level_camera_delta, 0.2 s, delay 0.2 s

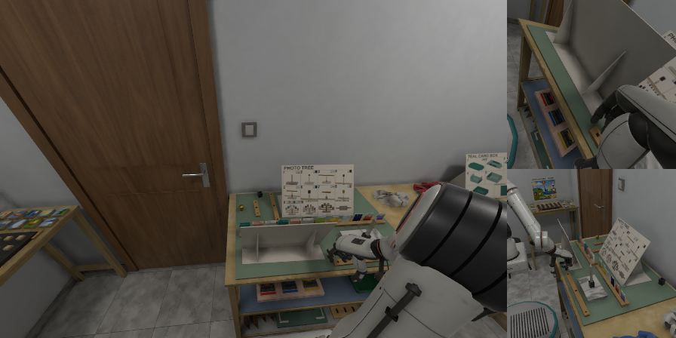R 371 725 377, 4 100 -6, -59 7 81, 49, tips 21 18 176, 21 115 178, 9 62 105, -14 57 94, -30 55 85. Base. Camera 775, 0 53 85, 100 0 0

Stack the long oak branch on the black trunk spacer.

R500510500500500500501t500500500m500500500r500500500l500500500 B500500500
